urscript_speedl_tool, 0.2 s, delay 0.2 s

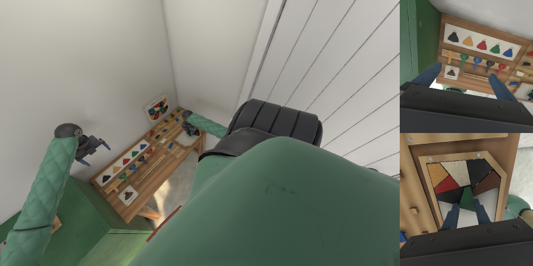R -84 906 683, 0 100 -1, 89 0 -46, 35. L -561 668 346, 0 100 0, 57 0 83, 110. Base. Camera 930, 0 80 60, 100 0 0

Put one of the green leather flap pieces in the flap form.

speedl(in_tool([0.000, 0.000, 0.013, 0.00, 0.00, 0.00]), a=5) # right
rq_move(177) # right
speedl(in_tool([0.000, 0.000, 0.000, 0.00, 0.00, 0.00]), a=5) # left
rq_move(0) # left
set_base([0.000, 0.000, 0.00])
